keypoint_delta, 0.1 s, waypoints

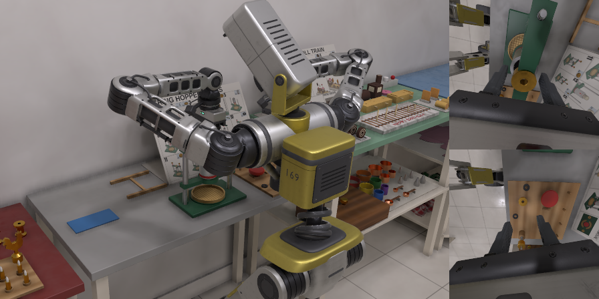R 198 661 1560, 0 100 0, -80 0 60, 46. L -32 650 1457, 0 100 0, -61 0 79, 59. Base. Camera 854, 1 42 91, 100 -3 0

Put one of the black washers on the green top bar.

R500499500 L500479499498500500500500501 B500500500
